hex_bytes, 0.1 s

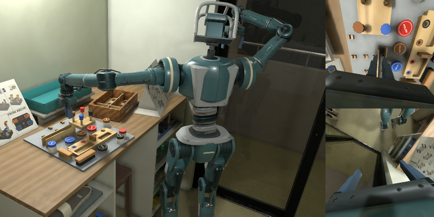R 456 397 1790, 0 100 0, -97 0 -25, 110. L -458 750 1410, 0 100 -1, 74 -1 -67, 14. Base. Camera 869, 3 43 90, 100 -7 0

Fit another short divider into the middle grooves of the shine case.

80080080080080080000074780985C7F4818753DFC800800800
